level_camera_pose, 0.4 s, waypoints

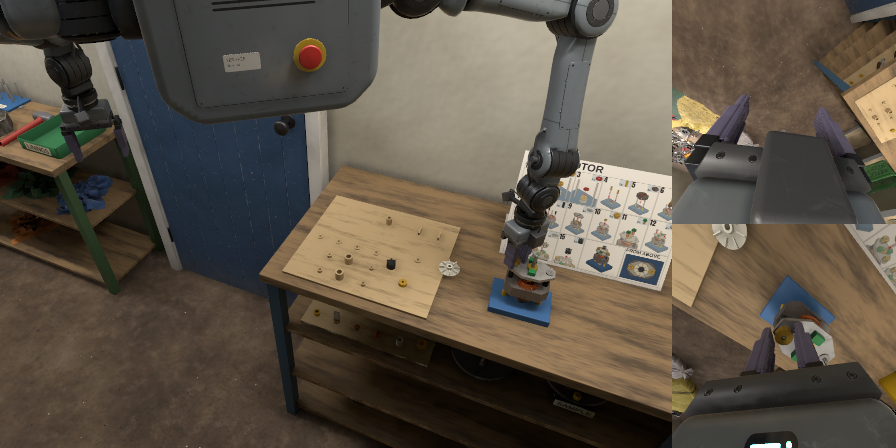R 429 842 831, 0 100 0, 89 0 45, 30. L -564 611 971, 0 100 0, 98 0 22, 94. Base. Camera 995, -1 66 76, 100 1 0
R607711458500600500589500545030 L359653493500600500598500522094 B500500500

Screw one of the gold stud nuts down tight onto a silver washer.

R607711458501600500529500596013
